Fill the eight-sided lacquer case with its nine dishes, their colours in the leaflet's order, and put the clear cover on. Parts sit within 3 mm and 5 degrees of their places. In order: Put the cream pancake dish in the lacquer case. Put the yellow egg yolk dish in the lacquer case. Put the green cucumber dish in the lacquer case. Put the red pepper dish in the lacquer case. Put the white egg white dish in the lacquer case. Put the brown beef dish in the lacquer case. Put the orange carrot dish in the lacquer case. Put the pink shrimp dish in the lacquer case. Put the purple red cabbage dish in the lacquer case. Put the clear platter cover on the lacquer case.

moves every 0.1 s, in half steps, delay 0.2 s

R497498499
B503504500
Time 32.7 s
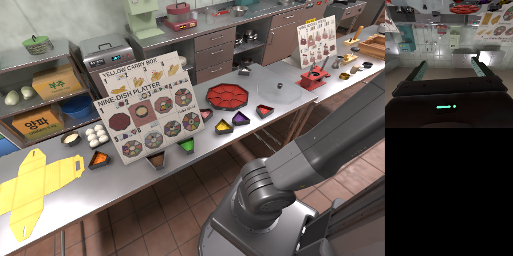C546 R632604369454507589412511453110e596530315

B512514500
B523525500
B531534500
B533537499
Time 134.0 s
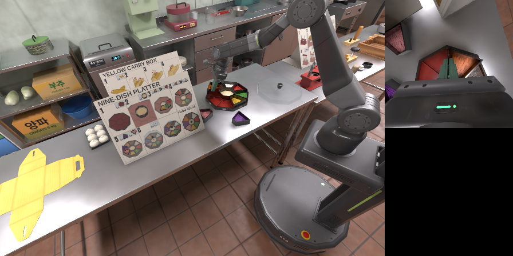C546 R521654472471596497489500599002e591544419

R502508499
R502508499
R500508500
R500508500
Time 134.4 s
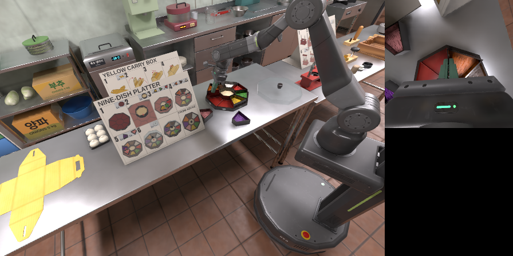C546 R521656472471596497489500599002e590545420

R502508499
R502508499
R502508499
R502508499
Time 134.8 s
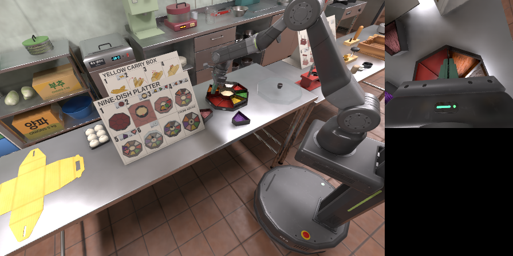C546 R521659472471596497489500599002e589546420

R502508499
R502508499
R502508499
R502506499
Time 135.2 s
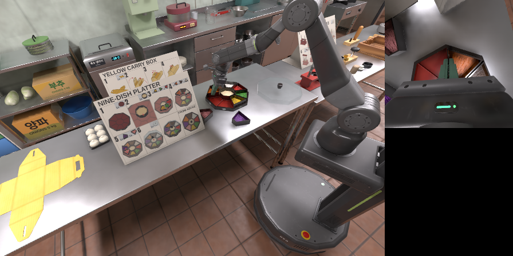C546 R521661473471596497489500599002e589547421

hold
hold
R502502499500500500518
hold
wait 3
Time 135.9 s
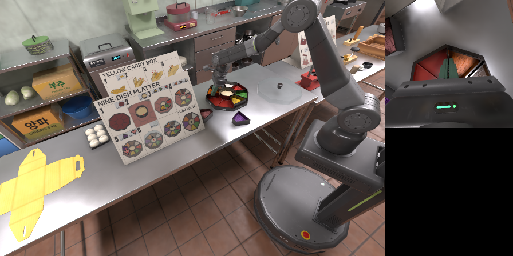C546 R521662473471596497490500599002e588547421

hold
R501496497
hold
hold
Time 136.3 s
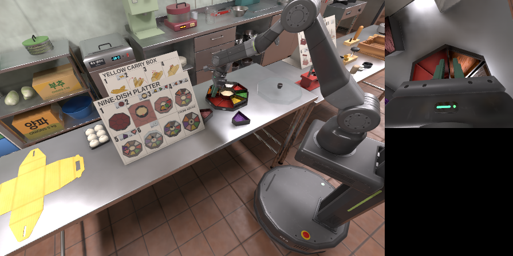C546 R521663473471596497490500599020e588548421

hold
R502488499
R502474499
R500450496
R495434485499502503500
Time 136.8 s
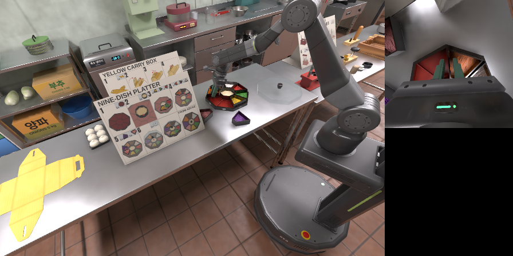C546 R521662472471596497490500599020e588547421

R480436450501502506500
R467454414502502508500
R458476391501504511500
R457496390497504512500
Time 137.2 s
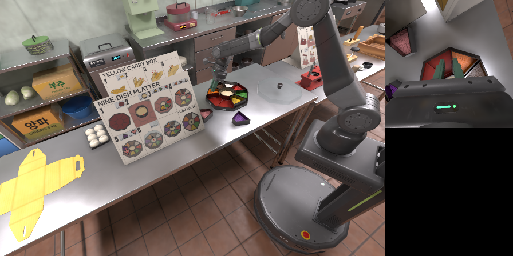C546 R519650468469595497490500600020e592541416

R463516407
R473528431498500505500
R487530460
R497524484499500503500
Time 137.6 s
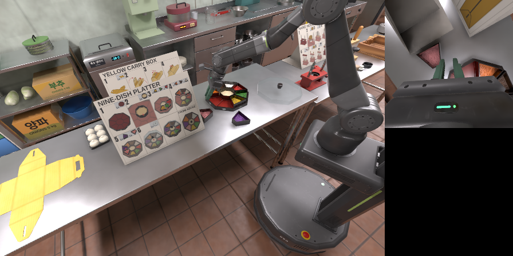C546 R510649446463593498493499600020e592537404

R500514496
R502504499
hold
hold
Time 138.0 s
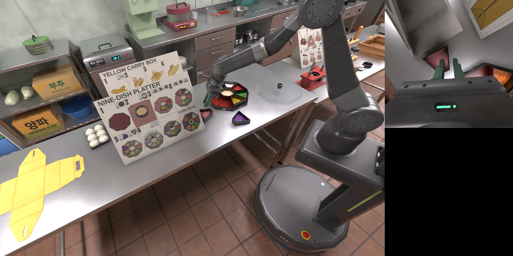C546 R508654440461592497493500600020e589539403

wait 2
R502506499500502500500
R499516498
R495524498
R490528498
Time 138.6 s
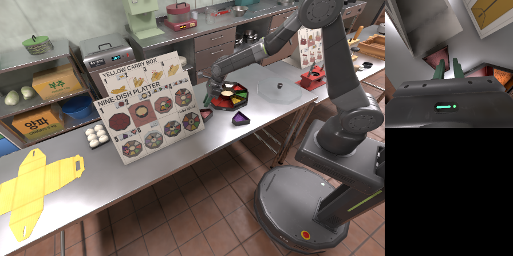C546 R508655440461592498493500600020e589539403

R490530498
R490526498
R495516498
R497510499
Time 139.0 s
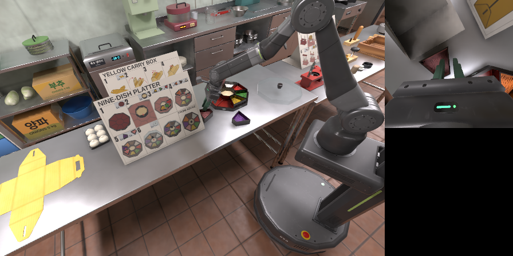C546 R506661440461592498494500600020e585542404

R500504500
hold
hold
R502498499500502500480
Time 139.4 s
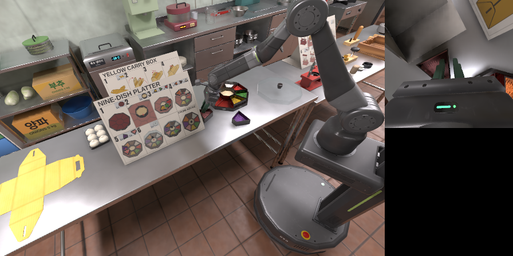C546 R505664440461592498494500600020e583544404

hold
hold
hold
hold
hold
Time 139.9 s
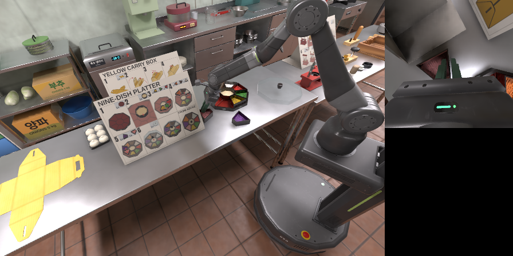C546 R505664440461592498494500600003e583544404

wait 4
R503488501
R503476501
R502454499
R504436500500496500500
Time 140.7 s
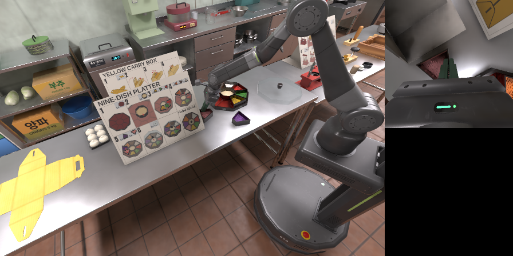C546 R505663440461592498494500600002e583544404

R517424507500486500500
R528426517500472500500
R542448526498458501500
R551474531498448501500
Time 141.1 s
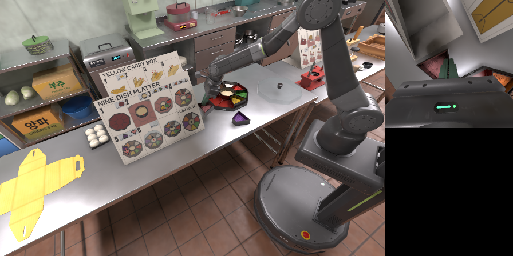C546 R506651440461592497490500599002e590538402

R556490533500444500500
R558496532500442500500
R558502532500444500500
R553510532500446500500
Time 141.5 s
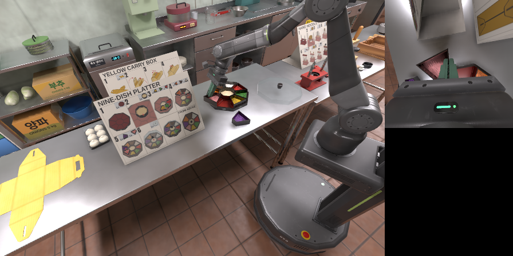C546 R516644447465592483456500590002e596536408

R549520527502456499500
R540528523502470499500
R525528515500484500500
R512522505
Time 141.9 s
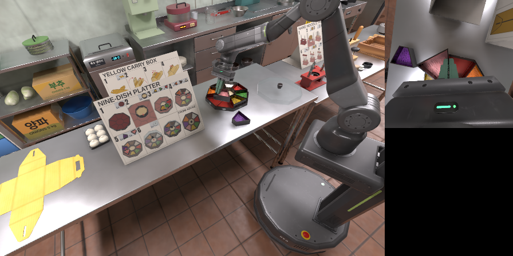C546 R527646454474592471425500566002e597538416

R504512500
hold
hold
hold
